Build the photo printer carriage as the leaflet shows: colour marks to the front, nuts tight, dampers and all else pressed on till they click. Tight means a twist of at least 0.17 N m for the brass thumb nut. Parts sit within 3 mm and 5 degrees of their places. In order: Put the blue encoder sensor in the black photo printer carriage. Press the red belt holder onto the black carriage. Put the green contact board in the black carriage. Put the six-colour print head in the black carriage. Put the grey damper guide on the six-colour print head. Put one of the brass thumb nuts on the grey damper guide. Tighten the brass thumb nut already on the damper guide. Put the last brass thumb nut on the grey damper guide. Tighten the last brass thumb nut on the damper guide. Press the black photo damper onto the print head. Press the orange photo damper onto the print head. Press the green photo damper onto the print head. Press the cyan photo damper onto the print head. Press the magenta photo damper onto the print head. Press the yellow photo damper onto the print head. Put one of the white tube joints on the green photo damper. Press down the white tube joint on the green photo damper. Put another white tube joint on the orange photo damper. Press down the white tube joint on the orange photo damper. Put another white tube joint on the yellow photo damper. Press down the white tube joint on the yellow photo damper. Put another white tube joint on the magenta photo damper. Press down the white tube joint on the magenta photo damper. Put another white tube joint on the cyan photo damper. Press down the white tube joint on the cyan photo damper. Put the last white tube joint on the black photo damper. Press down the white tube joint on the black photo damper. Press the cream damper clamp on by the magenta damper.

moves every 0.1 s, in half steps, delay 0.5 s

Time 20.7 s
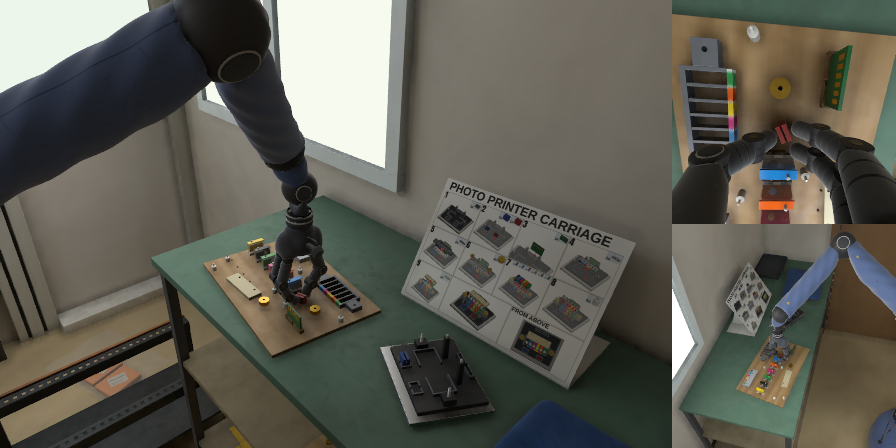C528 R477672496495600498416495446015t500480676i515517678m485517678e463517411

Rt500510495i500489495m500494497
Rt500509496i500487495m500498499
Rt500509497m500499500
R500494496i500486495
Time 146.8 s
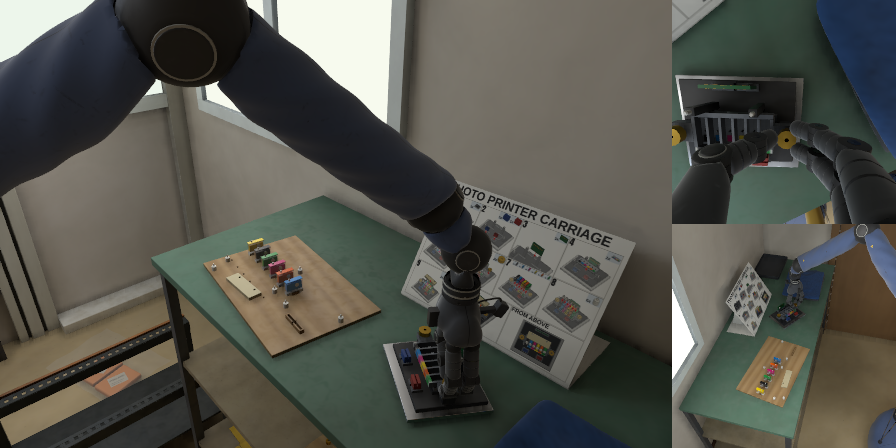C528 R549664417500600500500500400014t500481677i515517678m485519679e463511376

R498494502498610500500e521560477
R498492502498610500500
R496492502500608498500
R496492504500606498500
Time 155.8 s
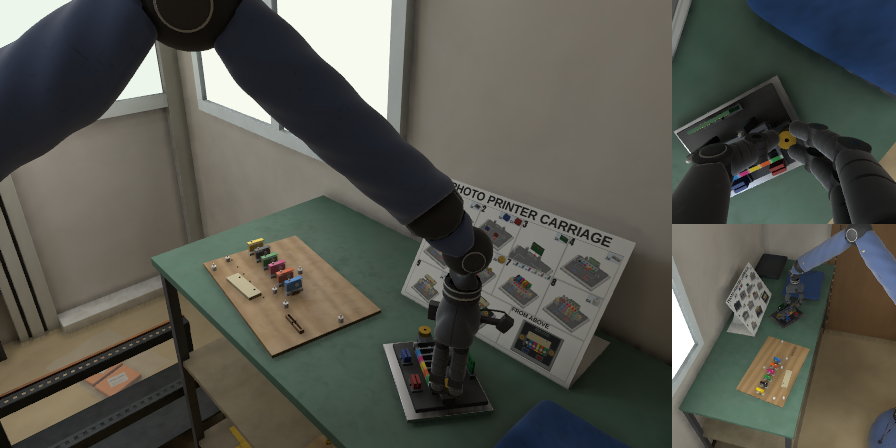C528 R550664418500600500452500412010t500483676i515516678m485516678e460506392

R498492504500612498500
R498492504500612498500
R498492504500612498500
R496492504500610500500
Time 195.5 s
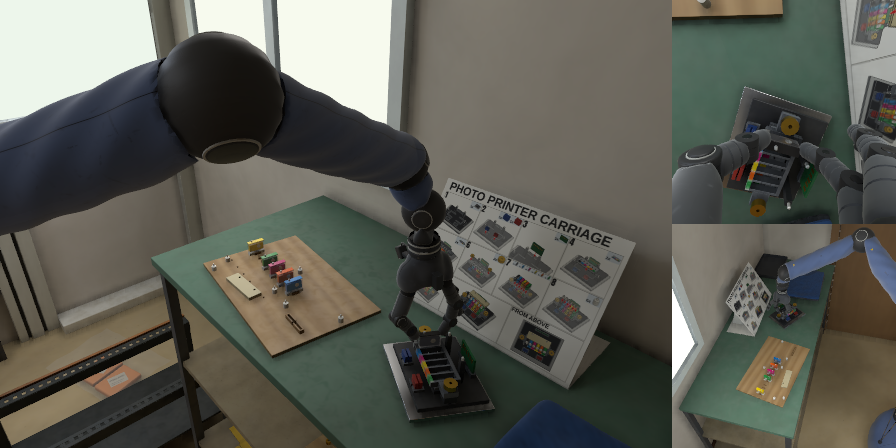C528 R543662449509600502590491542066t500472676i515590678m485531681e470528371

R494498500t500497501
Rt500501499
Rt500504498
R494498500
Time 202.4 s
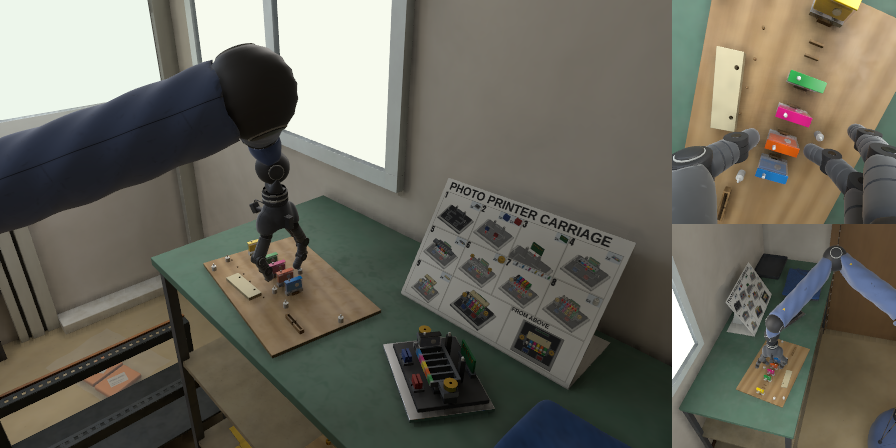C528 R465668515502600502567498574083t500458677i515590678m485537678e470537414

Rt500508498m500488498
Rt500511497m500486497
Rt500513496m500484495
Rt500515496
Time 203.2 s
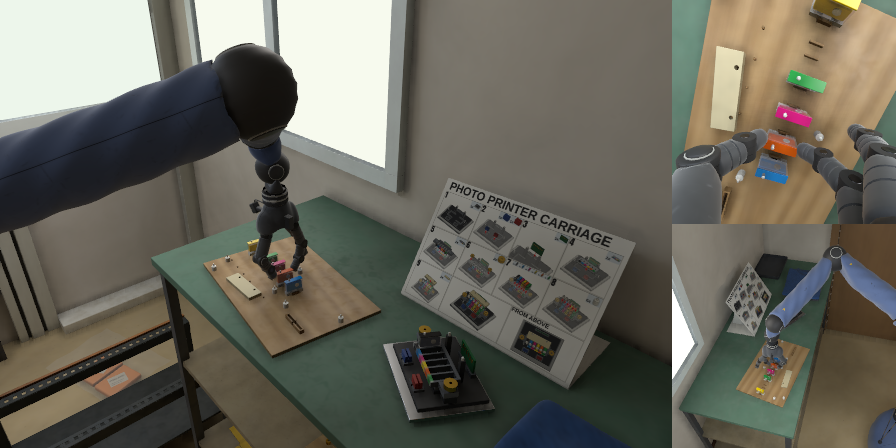C528 R465668515502600502567498574068t500468677i515590678m485528680e470537414

R504452494
R517436480502504500500
R533432463500508502500
R556436442500510500500
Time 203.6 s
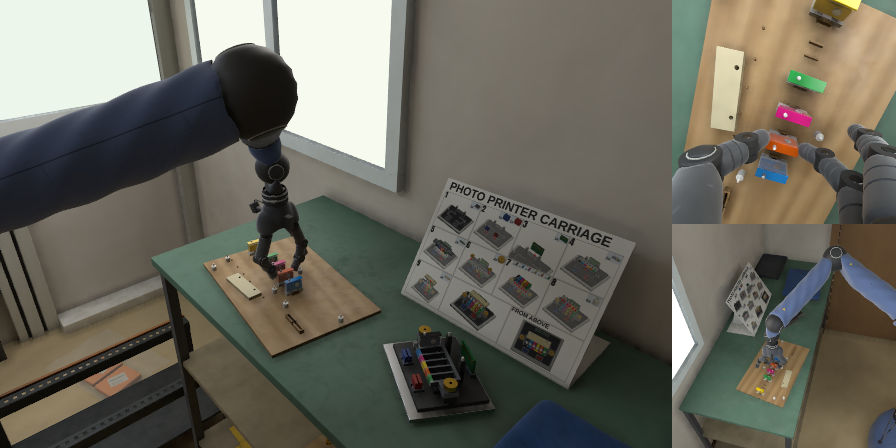C528 R465668515502600502567498574067t500471677i515590678m485529680e470537414

R570446428500510500500
R578456418500510500500
R580464416500512500500
R582470414500512500500
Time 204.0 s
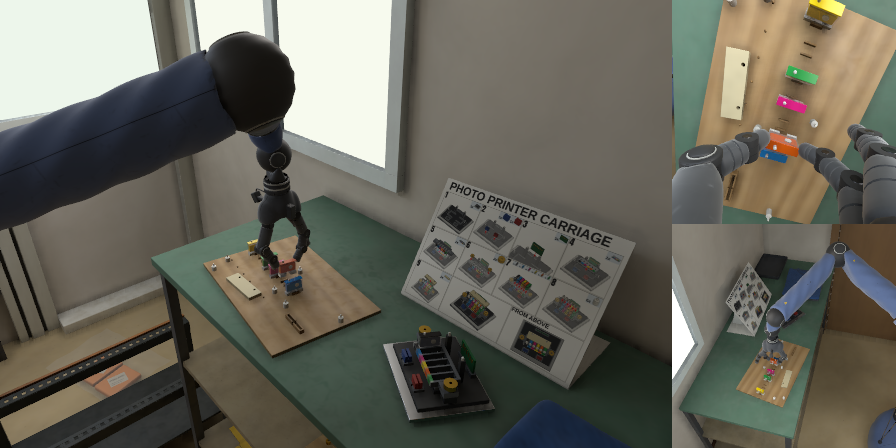C528 R467658512502600502568497573067t500471677i515590678m485530680e470533410

R585474412500512500500
R585480412500512500500
R585484412500512498500
R584486414500512498500
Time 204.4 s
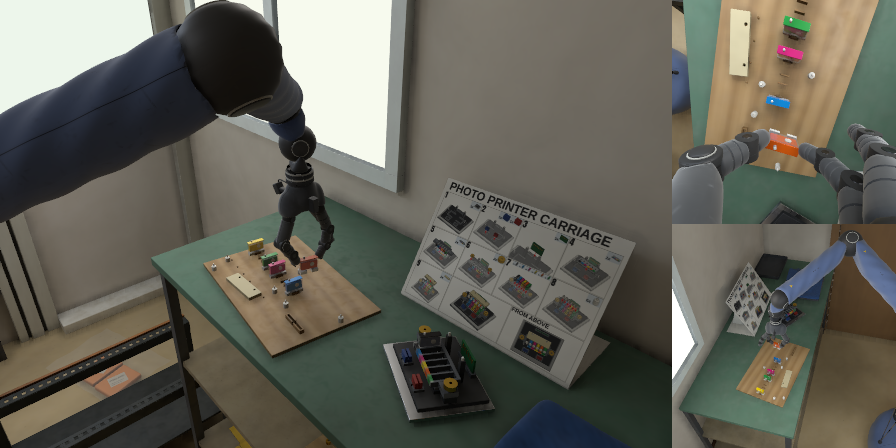C528 R483647496502600502574497567067t500471677i515590678m485530680e468523394

R582488414498512498500
R585492412498512498500
R585494412500512498500
R582496414500512498500
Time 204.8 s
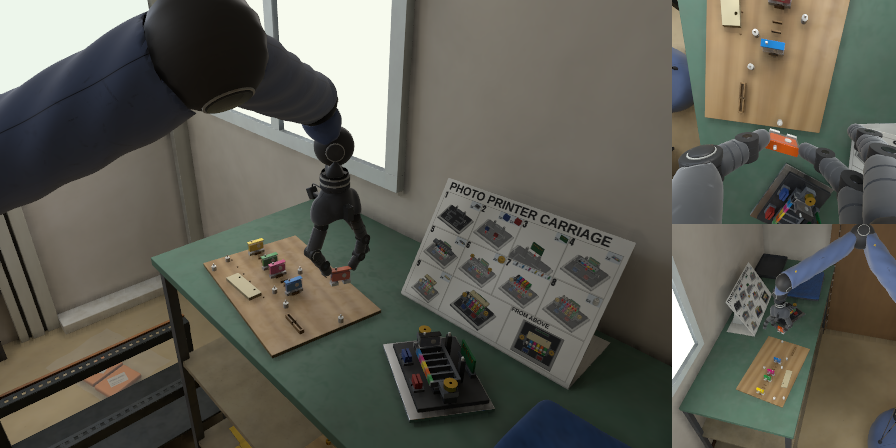C528 R502643477501600503580497560067t500471677i515590678m485530680e466518379

R580500418500512498500
R574506424500510498500
R564508434500510498500
R554512444498508498500
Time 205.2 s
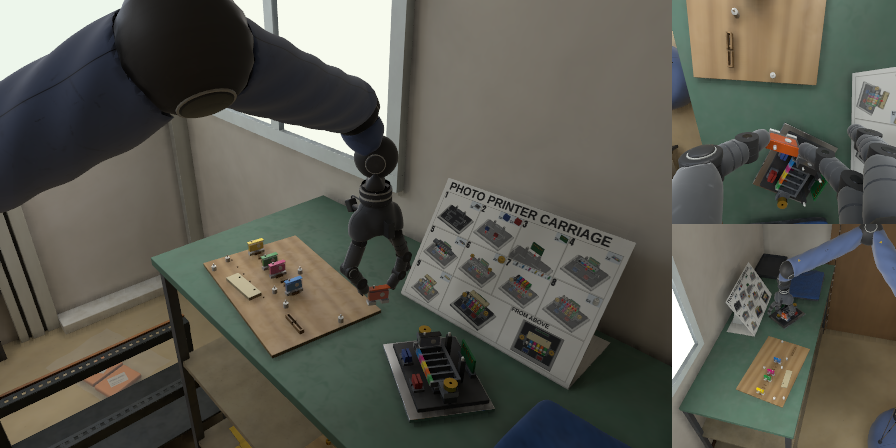C528 R521642458502600503585497553067t500471677i515590678m485530680e465516368

R541518455498506498500
R525526473
R512526486
R502516496
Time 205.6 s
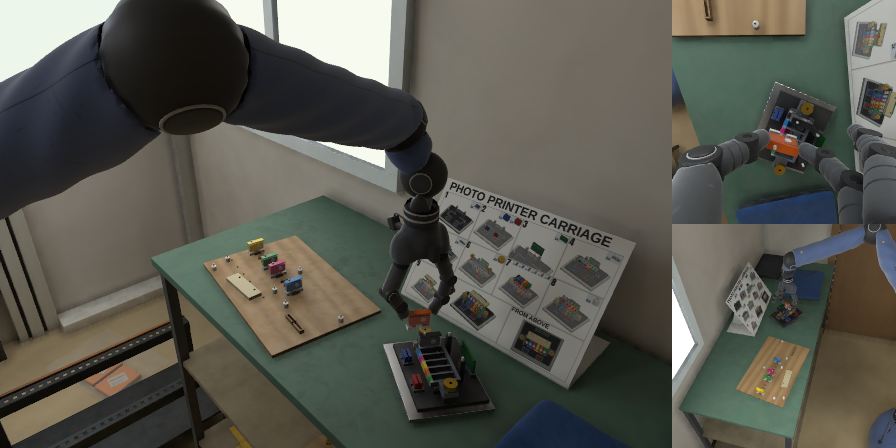C528 R538643440502600503589496545067t500471677i515590678m485530680e464517361

hold
hold
hold
hold
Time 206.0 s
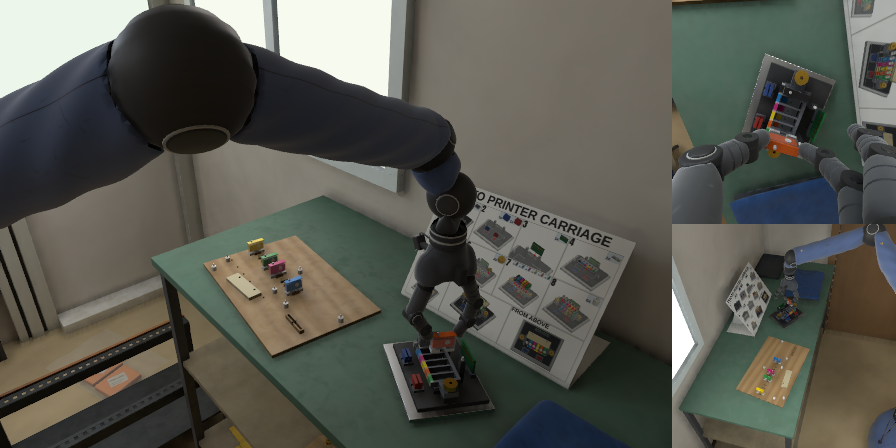C528 R546648432503600503591497542067t500471677i515590678m485530680e466521359

hold
R496498502
hold
R496496502
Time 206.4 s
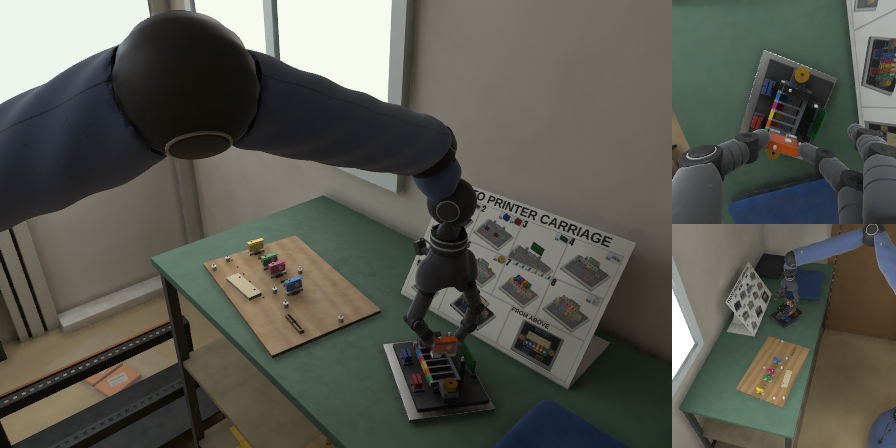C528 R547650431503600502591496542067t500471677i515590678m485530680e466522359

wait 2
R498508504492500502500
R498520508484500502500
R496528514480500501500
R496526510478500501500
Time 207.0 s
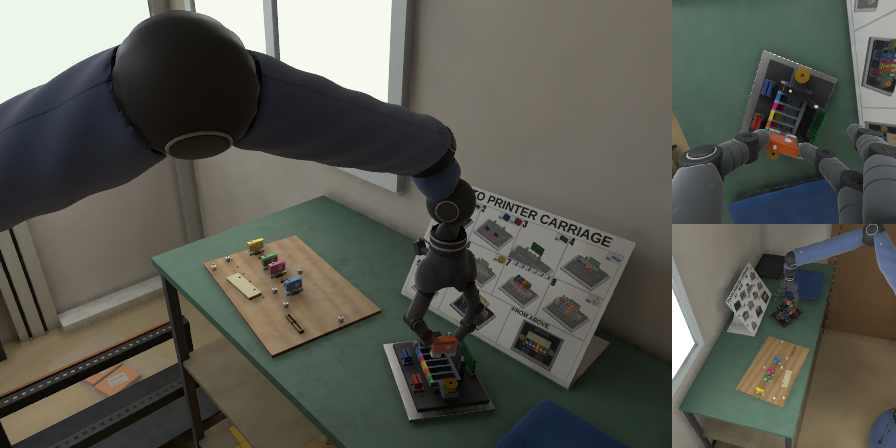C528 R547650431503600502591496542067t500471677i515590678m485530680e466522359

R496524508478500501500
R496522506480500501500
R498514504486500500500
R498506502
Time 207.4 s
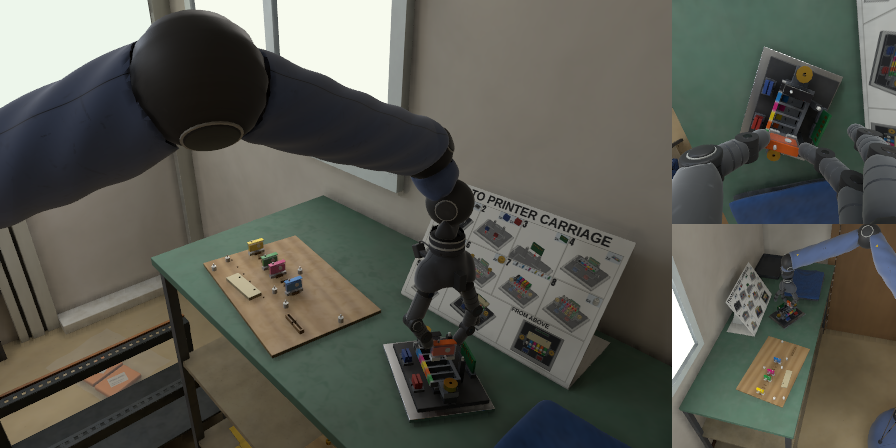C528 R547653432502600495591500542067t500471677i515590678m485530680e468523366

R496498504502500500500
R496496506504500500500
R500498504504500500500
R504500502506500500500
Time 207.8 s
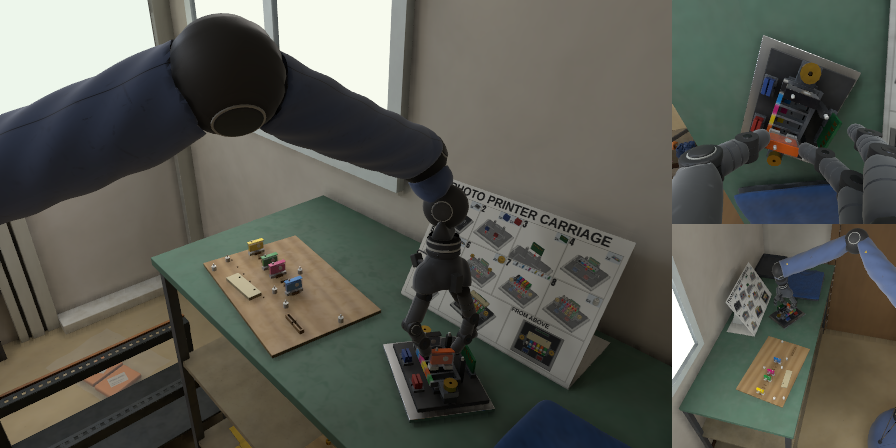C528 R547659434500598480591508542067t500471677i515590678m485530680e470525382

R500500494516500496500
R494500488524500493500
R494498488518500495500
Rt500498500
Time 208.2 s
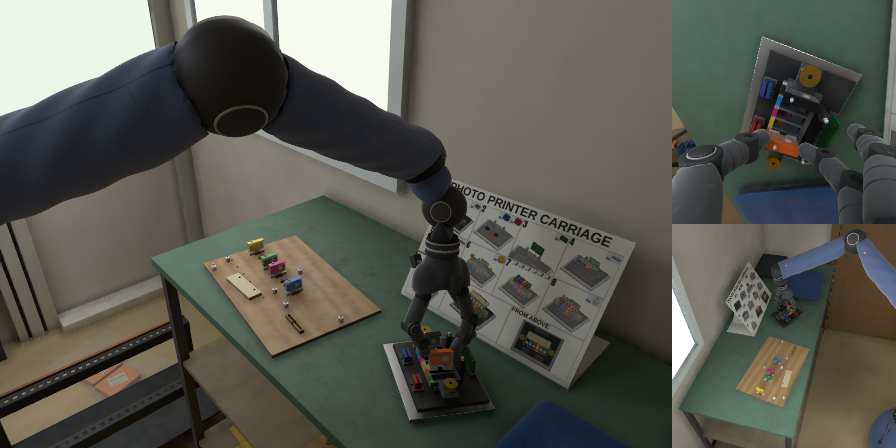C528 R546659434500598481591508542067t500471677i515590678m485530680e470526384

Rt500497500
Rm500483496
Rt500504499m500489497
R494498494504500496500t500511497
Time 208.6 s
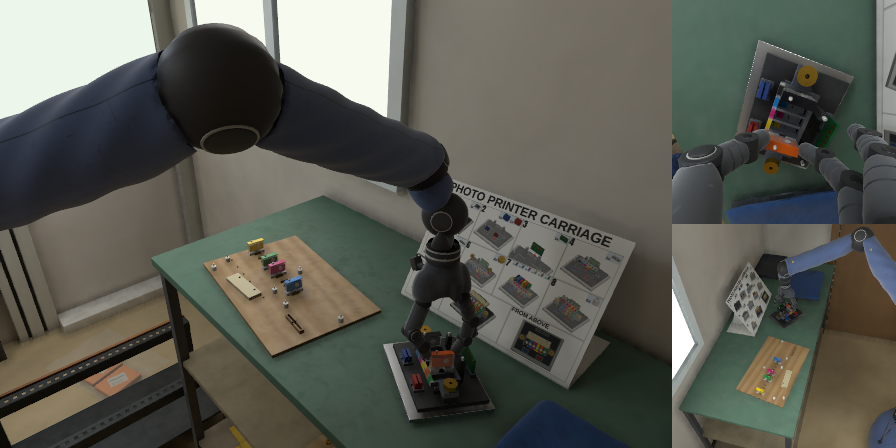C528 R547660433503600493591500542067t500471677i515590678m485530680e470526372

R492504492508500494500t500516496m500491497
R494506494
R496506498504500500500
R496508504t500502500m500488497
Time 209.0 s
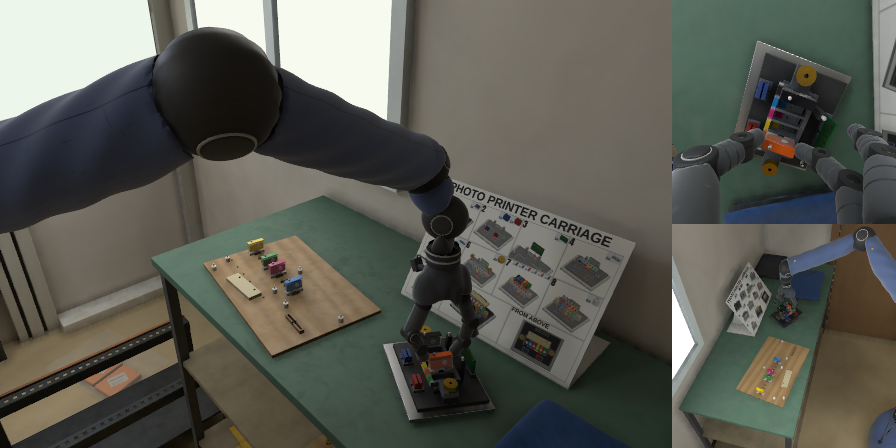C528 R547661434504600494591499542071t500464677i515590678m485524679e470526369

R496506502t500503500m500489497
R496504500
Rt500505500m500491498
R496498500t500507500
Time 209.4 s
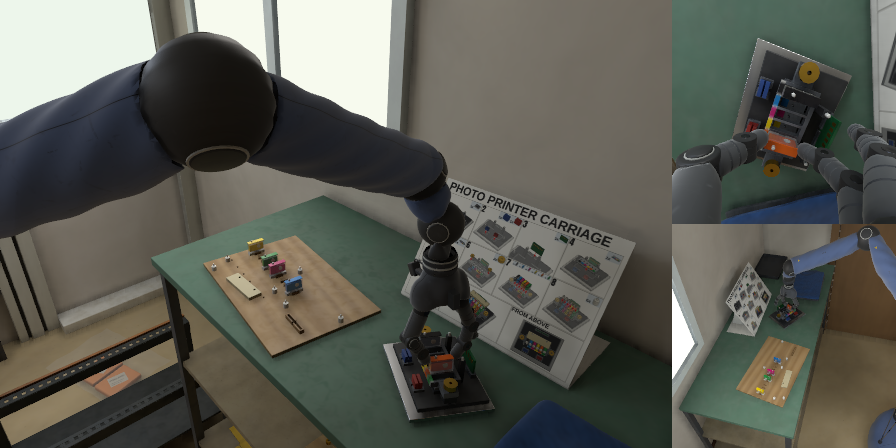C528 R547662432506600498591495542068t500469676i515590678m485528679e469527364

R496496502t500508499
R496496502
hold
R496498500
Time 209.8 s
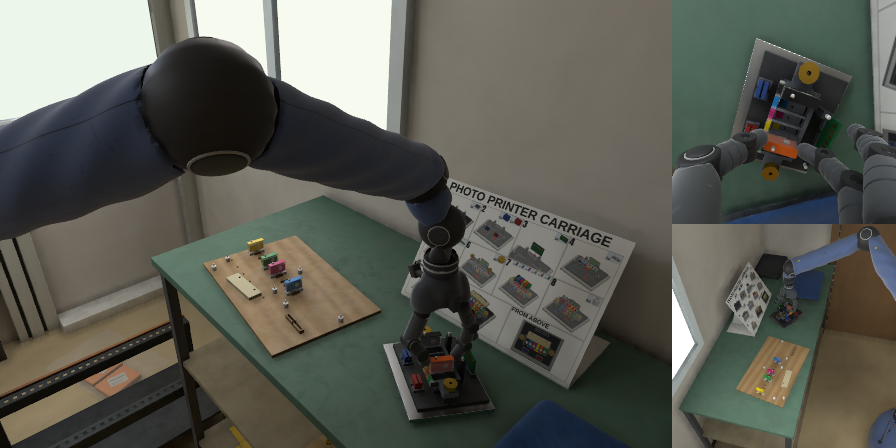C528 R547663432506600498591495542069t500468677i515590678m485528679e470528363

R496500500
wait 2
Rt500486500m500510500
Rm500511500
Rt500486499m500511500
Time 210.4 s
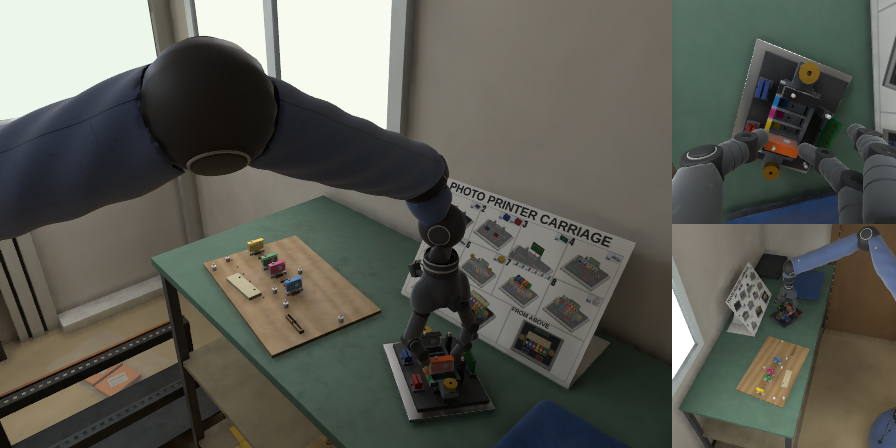C528 R547662432506600498591495542068t500469678i515590678m485529679e469528363

Rt500492499m500504500
Rt500499499m500499499
Rt500503500m500497499
Rt500504500
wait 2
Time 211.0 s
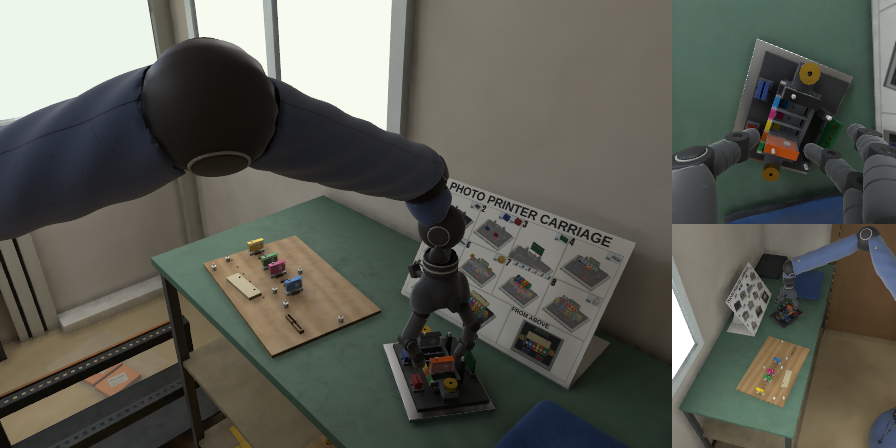C528 R547663432506600498591495542086t500456678i515590678m485539679e470528363

hold
R496474502
R492452506e495480520
R473448525500498500500
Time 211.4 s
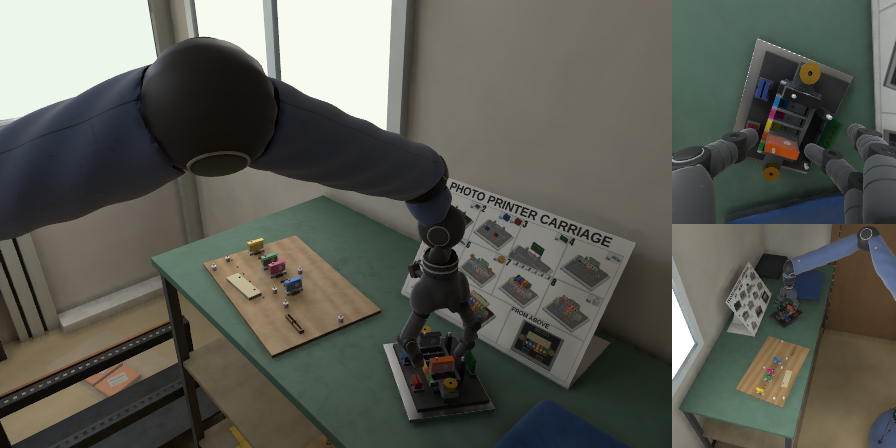C528 R547663432506600498591495542085t500457677i515590678m485537678e469528363

R453458549502496500500
R434470570502494502500
R422478582504492502500
R415486590504490502500
R413488590504490504500
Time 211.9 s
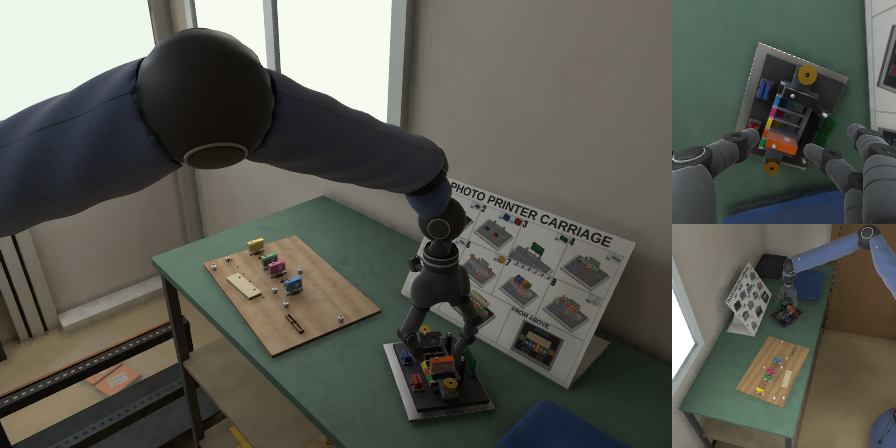C528 R546658433506600498591495542084t500457677i515590678m485537678e468525363

R413490590506492504500
R413492590506492504500
R413494590504490504500
R411496591504490504500
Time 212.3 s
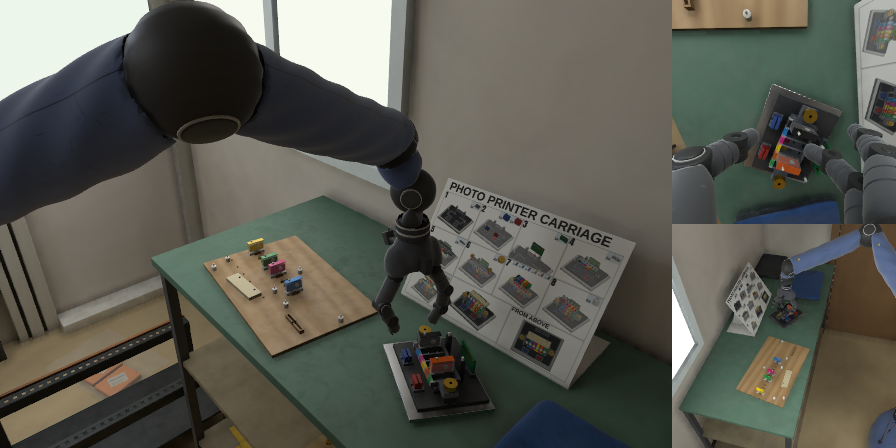C528 R533651447506600500589495546084t500457677i515590678m485537678e467521365

R413498592506490504500
R413500590506490504500
R413500590506492504500
R413502590504492504500
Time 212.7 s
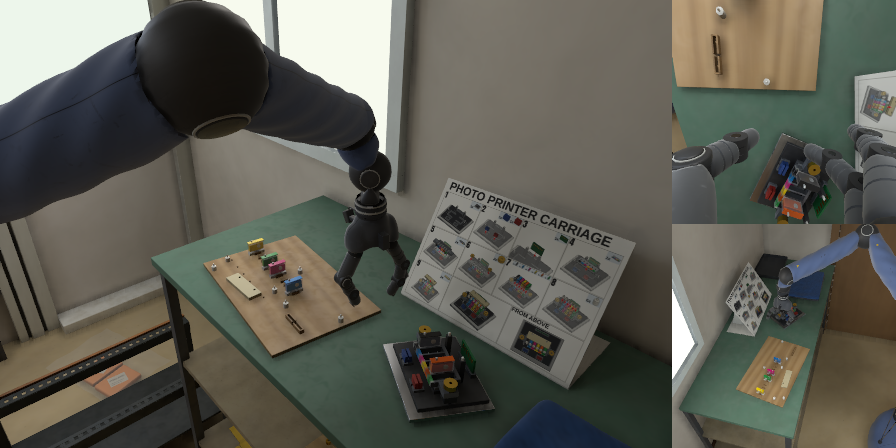C528 R515649466504600504585495552084t500457677i515590678m485537678e468521371

R415504590504490504500
R413506590506490504500
R415508588506490504500
R418508584504492504500
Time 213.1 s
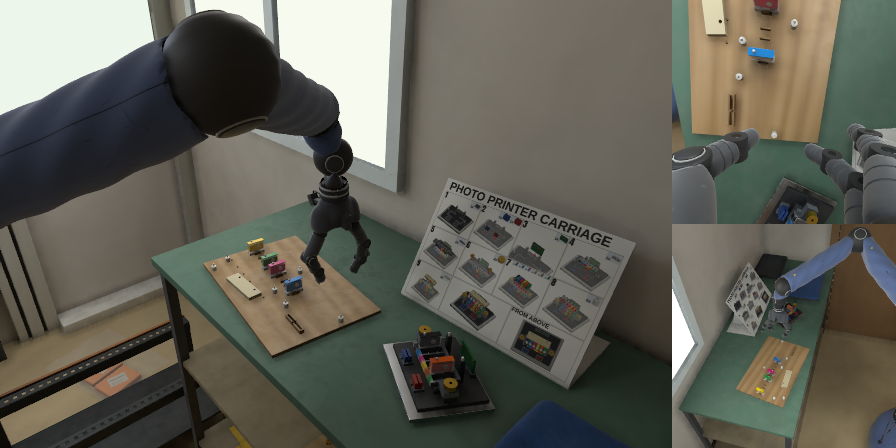C528 R497649487501600507581495558084t500457677i515590678m485537678e470525381

R422512578504492502500
R432514568504492502500
R442516556504494502500
R455518547504496502500
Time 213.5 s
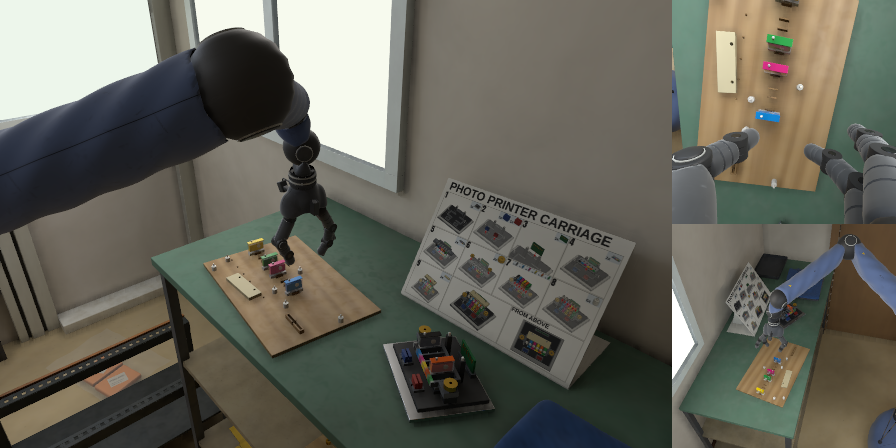C528 R478651507498599510577495563084t500457677i515590678m485537678e471531394

R471524529
R484528512
R492516502
hold
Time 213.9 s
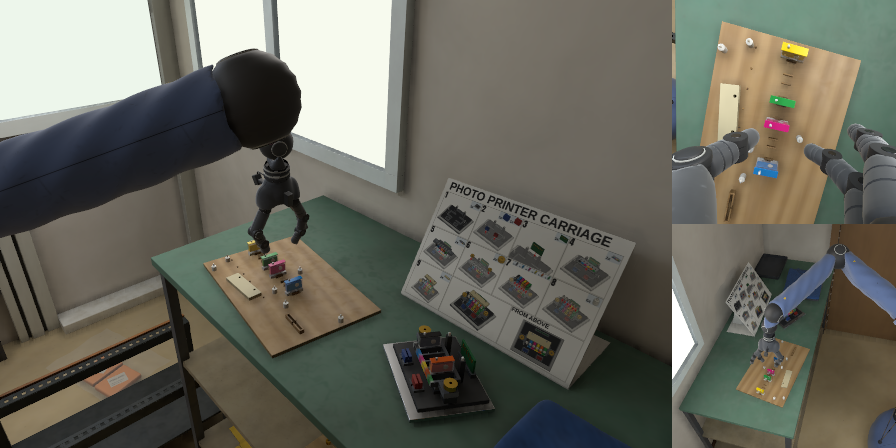C528 R462654524495599512573495568084t500457677i515590678m485537678e472538409

R500496496
hold
hold
hold
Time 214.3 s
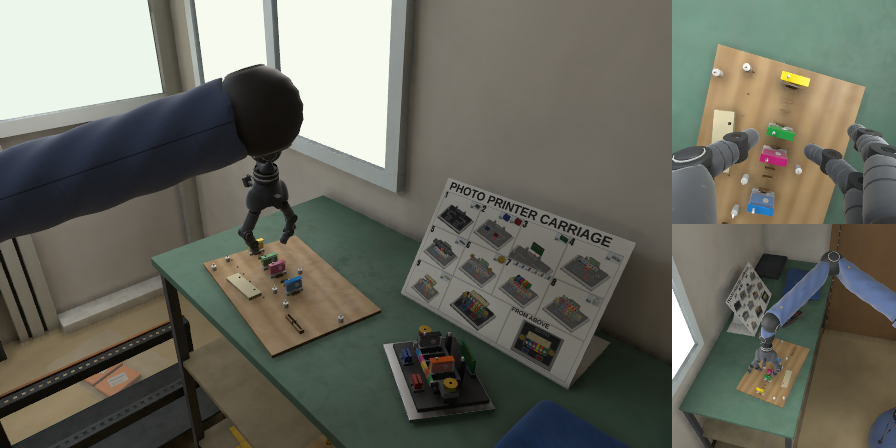C528 R455659532494599513572495569084t500457677i515590678m485537678e472544417

R500496496
R500494494
hold
hold
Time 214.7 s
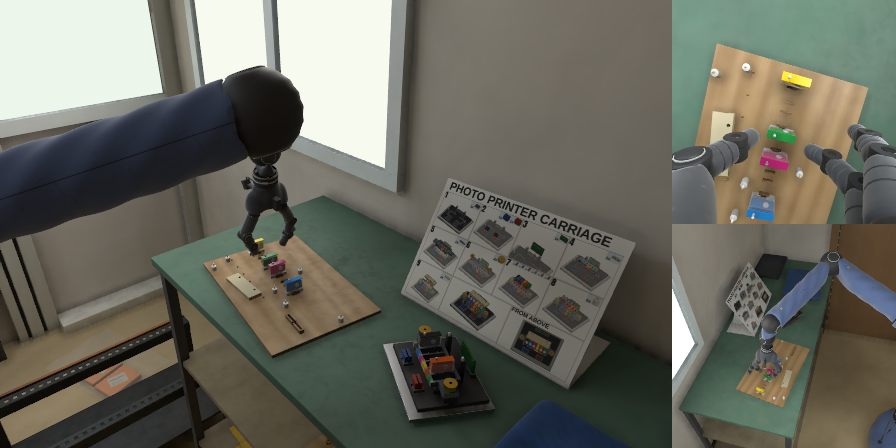C528 R455660532494599513572495569084t500457677i515590678m485537678e472544417

hold
R498514496
R498530496500502500500
R498532496
R498522496
R498510496
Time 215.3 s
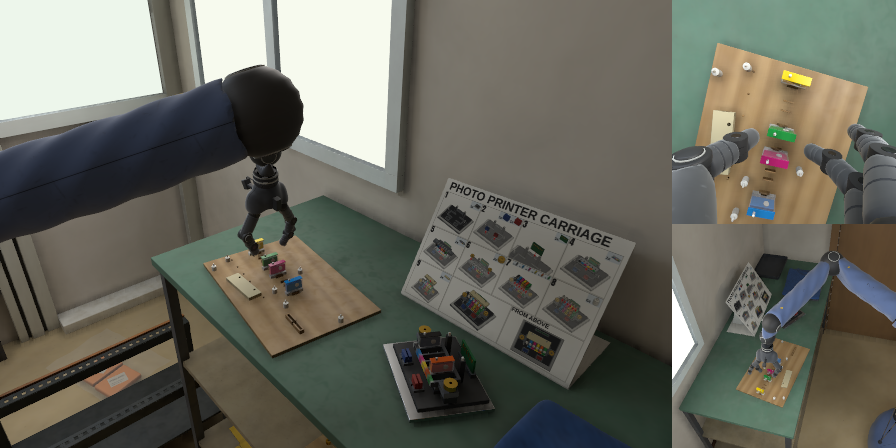C528 R455660532494599513572495569084t500457677i515590678m485537678e472544416

hold
hold
hold
Rt500512500m500489500
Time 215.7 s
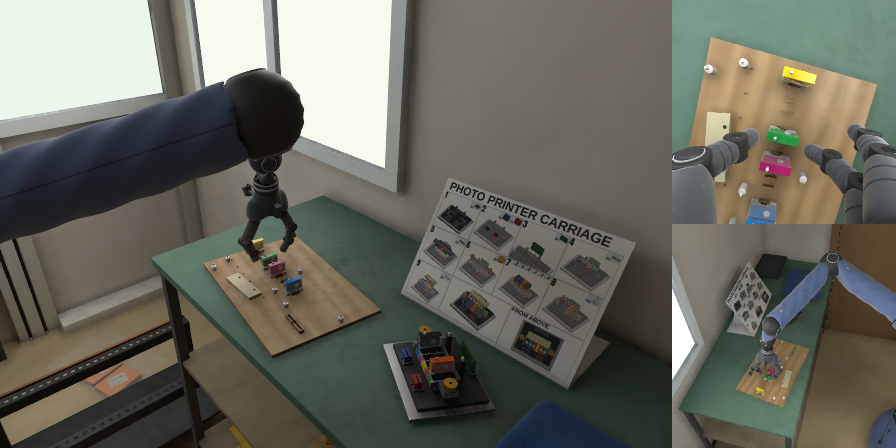C528 R455665532494599513573495568084t500457677i515590678m485537678e472545417

Rt500513500m500490500
Rm500490500
Rm500492500
Rt500505499m500488499
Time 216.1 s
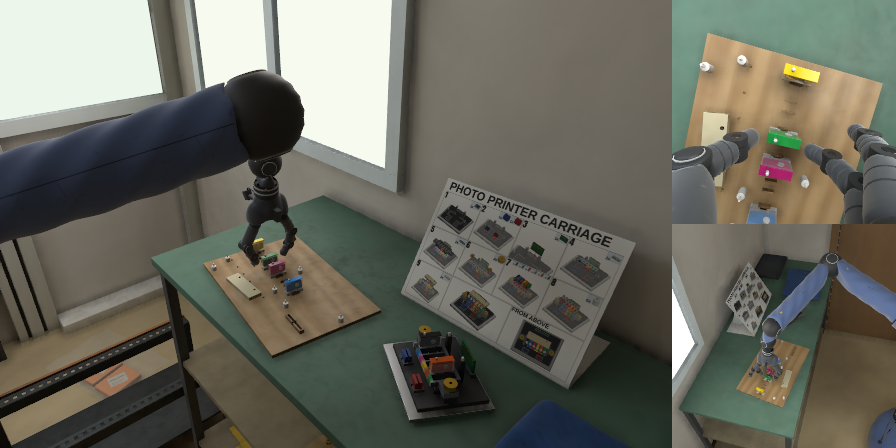C528 R455667531494599513573495569084t500457677i515590678m485537678e472545417

Rt500507498m500487498
Rt500510497m500485496
Rt500512496m500484495
Rt500514496
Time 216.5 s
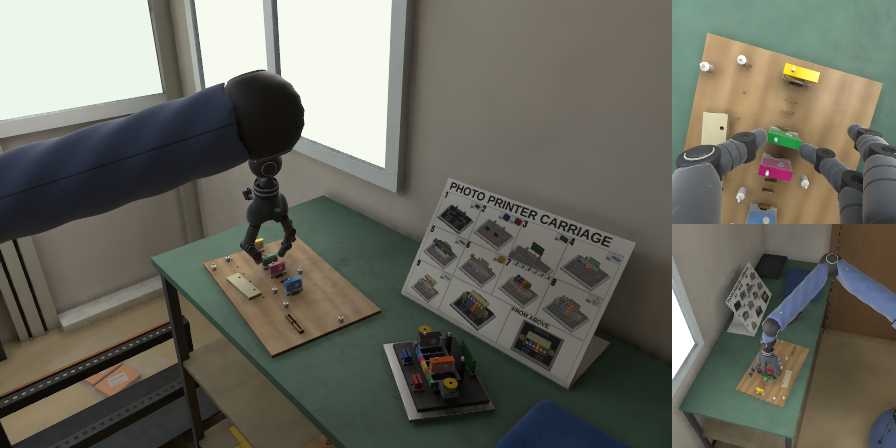C528 R455667531494599513573495569070t500468677i515590678m485529679e472545417

Rt500515495
hold
hold
R500474498
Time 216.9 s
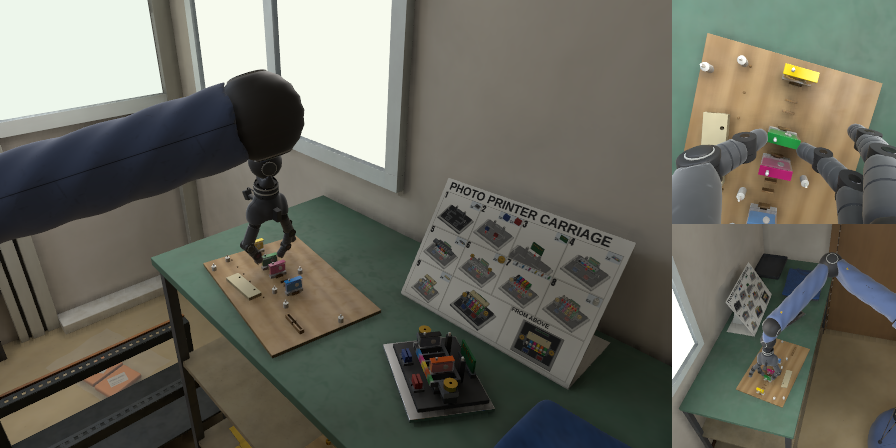C528 R455667531494599513573495569068t500468677i515590678m485527680e472545417

R502452494
R515436478502502500500
R531432463502506500500
R550436441500508500500
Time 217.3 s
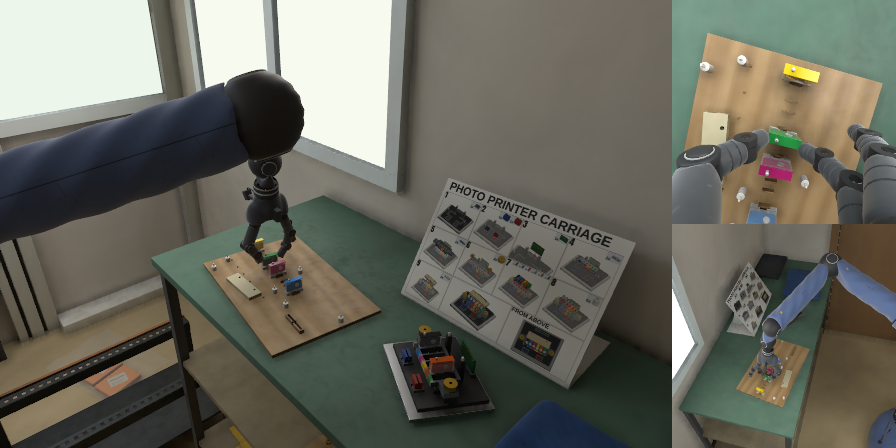C528 R455667531494599513573495569067t500470676i515590678m485529680e472545417

R564444424500508500500
R575454414500508500500
R577462410500508500500
R577470412500508500500
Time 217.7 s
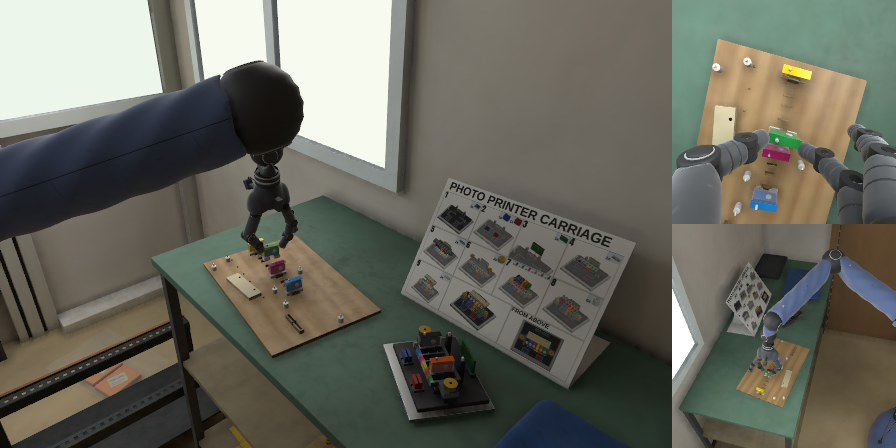C528 R457657529494599514574494568067t500470676i515590678m485529680e472542413

R577474410498510500500
R579478410498510500500
R579482408500508500500
R581484408500508500500
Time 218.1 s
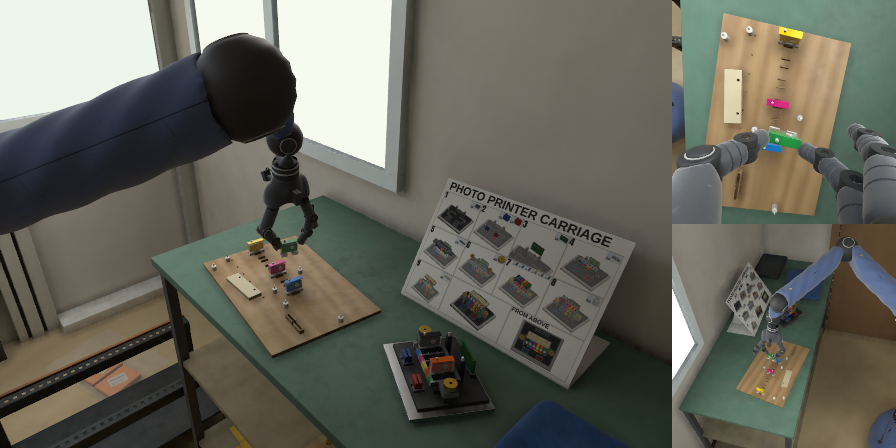C528 R472647512496599515578494563067t500470676i515590678m485529680e472532396

R579486408500510498500
R579490410498510498500
R577492410498508498500
R579494410500508498500
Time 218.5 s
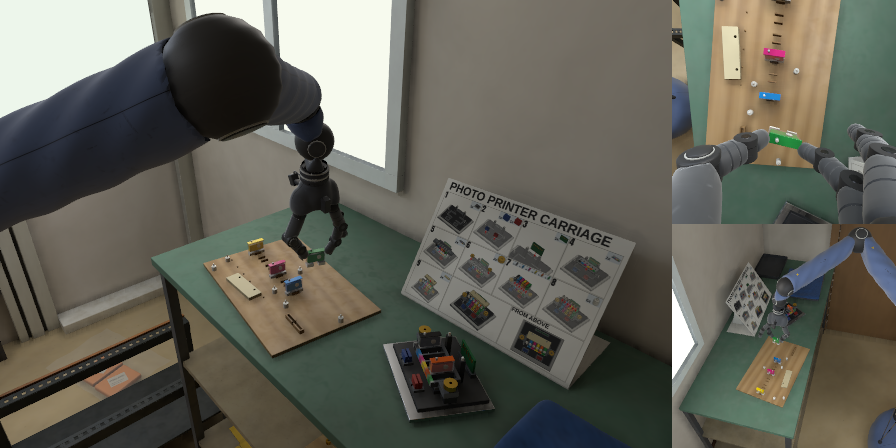C528 R489642492496599515582494557067t500470676i515590678m485529680e470525378

R579496408500510498500
R579498408498510500500
R577500412498508498500
R577502412500508498500
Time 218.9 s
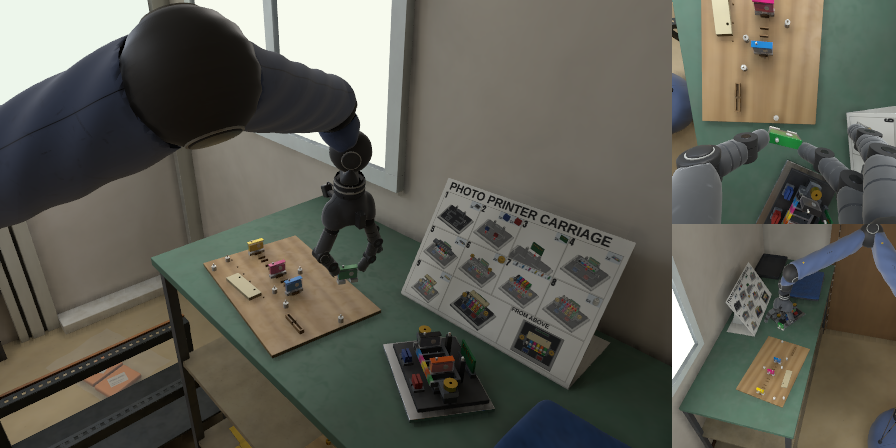C528 R507640472498599516585494552067t500470676i515590678m485529680e467521363

R575504412500510498500
R566508422498508498500
R558512432498506498500
R550516441500506498500
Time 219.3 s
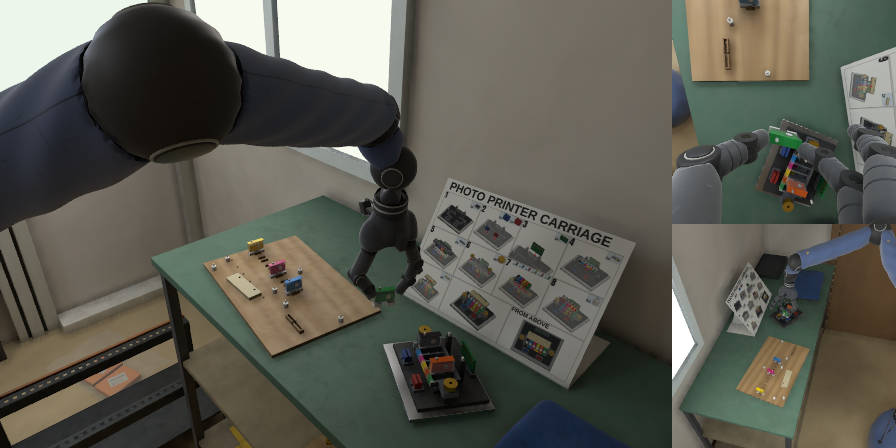C528 R524640452499599516589494546067t500470676i515590678m485529680e464520352

R539520453500506498500
R525526471
R510528486
R500516498
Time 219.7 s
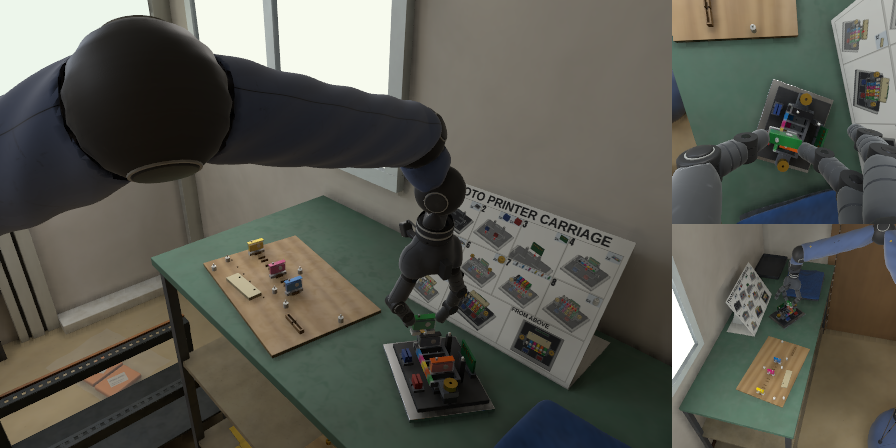C528 R540642433500599516591494540067t500470676i515590678m485529680e463522346

hold
hold
hold
hold
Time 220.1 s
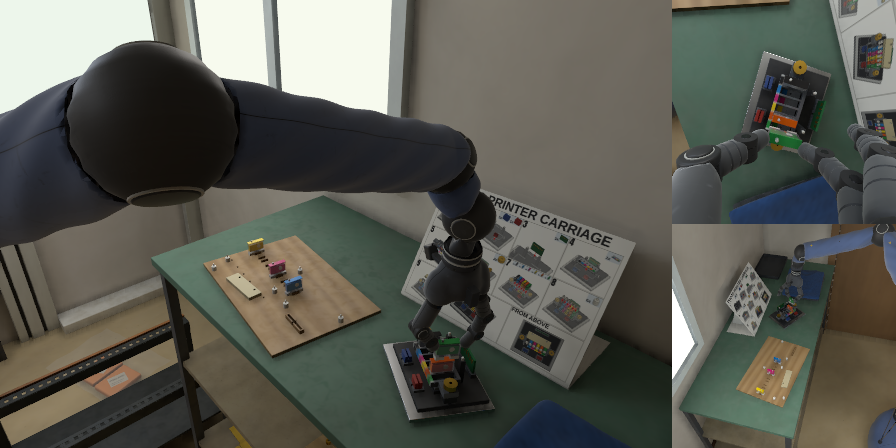C528 R548648424501599516592493538067t500470676i515590678m485529680e464526343

hold
R498498502
R496498504
hold
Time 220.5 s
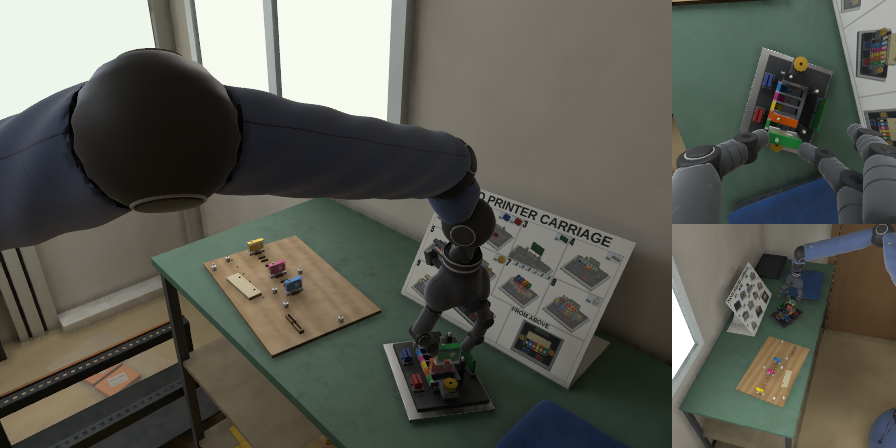C528 R548650424501599516592493538067t500470676i515590678m485529680e465527343

hold
hold
R498506498508500502500
R498518496514502504500
R500522492518502507500
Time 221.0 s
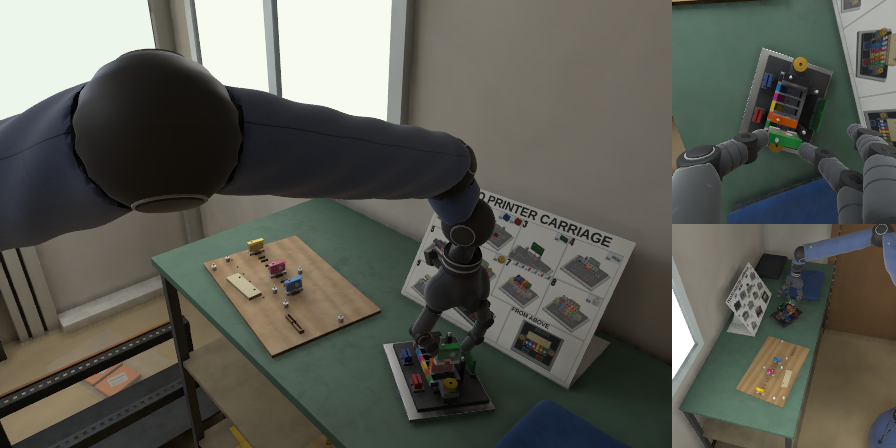C528 R548650424501599516592493538067t500470676i515590678m485529680e465527343

R498522494518502507500
R498522494518500507500
R498520496516500506500
R498512498510502504500
